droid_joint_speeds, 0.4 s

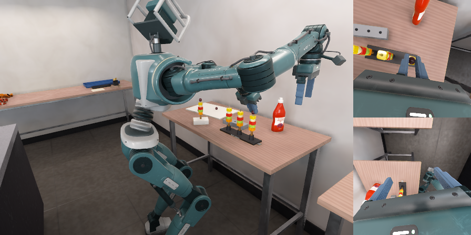R joints 109 64 -91 85 97 -107 82, 468 -408 306, 0 0 -100, -87 -50 0, 110. L joints 86 -11 -91 78 -123 97 103, 474 -122 172, 48 13 -87, 27 -96 0, 17. Torso joints 305. Base. Camera -161 -979 518, 24 91 -34, 96 -28 -6

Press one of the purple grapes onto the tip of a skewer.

[0.00, 0.00, 0.00, 0.00, 0.00, 0.00, 0.00, 0.00, -0.01, 0.00, -0.01, 0.01, -0.01, -0.01, 0.01, 0.85, 0.000, 0.000, 0.000, 0.000]
